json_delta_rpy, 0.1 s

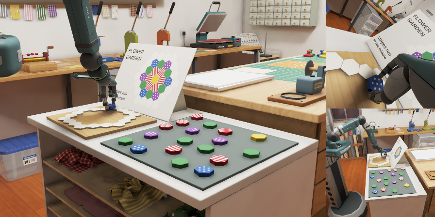R 476 427 47, 10 5 -99, 67 73 10, 26, tips 15 16 124, 15 70 125, 6 45 65. Base. Camera 137 -961 399, 36 90 -25, 92 -38 -1

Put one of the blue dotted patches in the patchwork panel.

{"arm": {"position": {"x": 0.5, "y": 0.5, "z": -4.4}, "grip": 0.11}}
